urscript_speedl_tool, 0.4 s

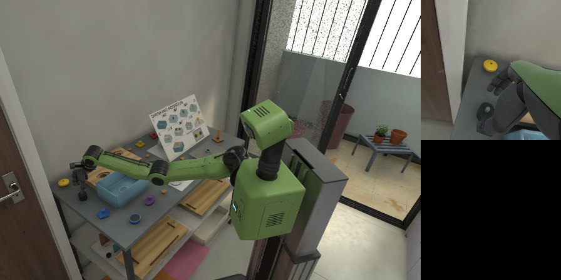R -545 853 892, -12 96 -25, -67 11 73, 58, tips 15 10 125, 24 83 126, 6 84 125, -10 40 66. Base. Camera 1791, 4 53 85, 100 -7 0

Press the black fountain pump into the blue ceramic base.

speedl(in_tool([-0.007, 0.009, 0.008, -0.01, 0.01, 0.00]), a=5)
rq_move(100)
set_thumb([0.000, 0.000, 0.000])
set_index([0.000, 0.000, 0.000])
set_middle([0.000, 0.000, 0.000])
set_ring([0.000, 0.000, 0.000])
set_base([0.000, 0.000, 0.000])
